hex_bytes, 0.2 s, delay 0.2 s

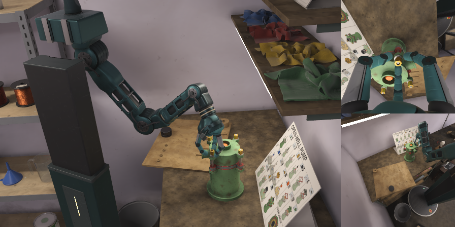R 94 798 1154, 0 100 0, -60 0 80, 30, tips 0 -24 152, 20 12 152, -20 12 152. Base. Camera 1041, -4 47 88, 100 8 0

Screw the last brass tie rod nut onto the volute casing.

8907C58067FE7FE87B6AB80076A80187C847801784848801800800800
